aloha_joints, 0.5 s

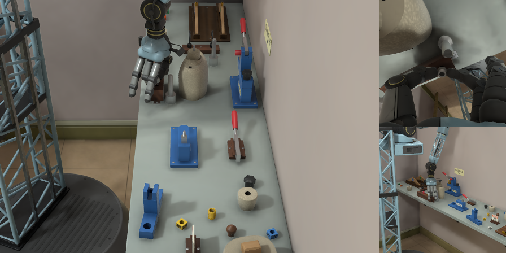R joints -34 78 10 122 28 -22 107, 325 277 63, -1 -1 -100, -13 -99 1, 18, tips 0 -23 157, 30 104 171, 0 18 160, -30 104 171. Torso joints 861. Base. Camera 1033 -1218 1136, -29 74 -61, 93 37 1
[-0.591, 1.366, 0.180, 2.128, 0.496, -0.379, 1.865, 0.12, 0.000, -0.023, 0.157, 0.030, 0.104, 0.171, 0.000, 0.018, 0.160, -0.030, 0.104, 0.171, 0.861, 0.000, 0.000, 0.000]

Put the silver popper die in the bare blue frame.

[-0.604, 1.241, 0.130, 2.218, 0.395, -0.329, 1.725, 0.02, 0.000, -0.020, 0.156, 0.030, 0.100, 0.174, 0.000, 0.013, 0.158, -0.030, 0.100, 0.174, 0.861, 0.000, 0.000, 0.000]
